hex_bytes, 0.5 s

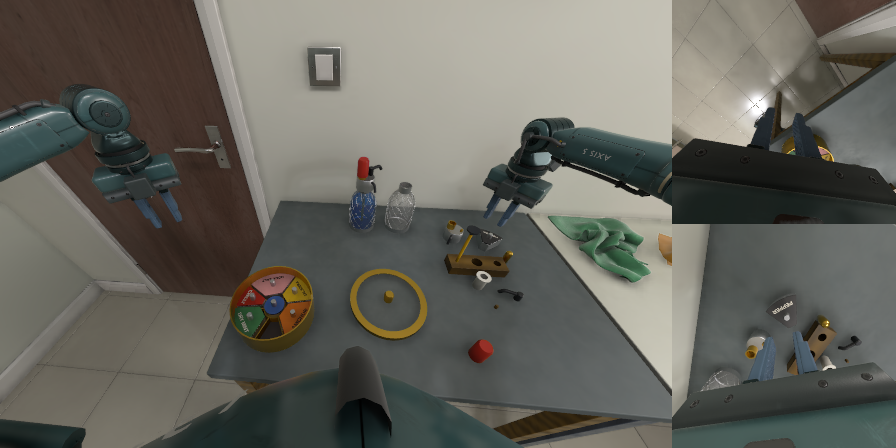R 403 386 450, -1 100 0, 56 1 -83, 26. L -349 316 366, 0 100 0, 85 0 53, 26. Base. Camera 1206, 0 67 74, 100 0 0

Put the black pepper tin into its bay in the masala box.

8978869097F980877FC49800800800800800800C28800800800
